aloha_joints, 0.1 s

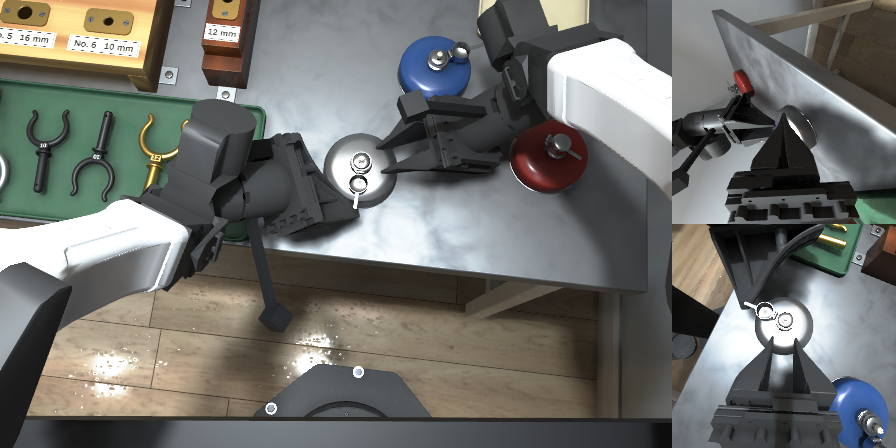R joints 17 46 86 43 53 98, 453 -37 42, -12 60 -79, 98 19 0, 27. L joints 26 27 129 -24 57 52, 386 6 40, 32 -76 -57, -4 59 -81, 0. Camera 210 21 719, 23 0 -97, 0 -100 0
[0.452, 0.478, 2.252, -0.413, 0.997, 0.912, 0.00, 0.293, 0.802, 1.503, 0.758, 0.918, 1.705, 0.36]

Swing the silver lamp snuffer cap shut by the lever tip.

[0.454, 0.461, 2.248, -0.381, 1.002, 0.913, 0.00, 0.293, 0.802, 1.503, 0.758, 0.918, 1.705, 0.36]
